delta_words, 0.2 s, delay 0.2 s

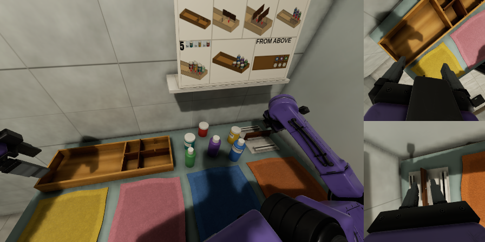R 438 436 438, 41 84 37, 26 28 -92, 32. L -435 344 201, 17 97 20, 77 0 -64, 94. Base. Head -25 42. Camera 1358, 0 67 74, 100 0 0

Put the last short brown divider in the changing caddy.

R right 13 down 44 away 33 tipnear 7 cw 5 tipright 2 L right 0 B500500500
